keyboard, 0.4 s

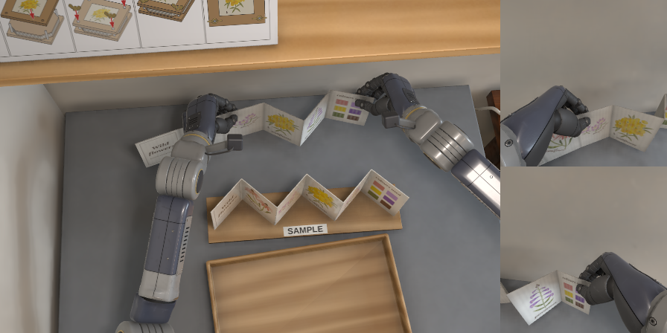R 223 1098 555, -56 80 23, 13 -19 97, 0, tips 16 40 123, 21 51 125, 4 49 124, -12 47 120, -28 49 109. L -36 1099 519, 50 80 34, 29 22 -93, 0, tips 15 -42 123, 21 -52 126, 5 -52 125, -12 -49 122, -28 -50 110. Base. Camera 1229, 0 94 35, 100 0 0

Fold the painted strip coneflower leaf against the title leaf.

R> a47 f6 s48 e9 L> d5 f6 s11 k1 q12 l1
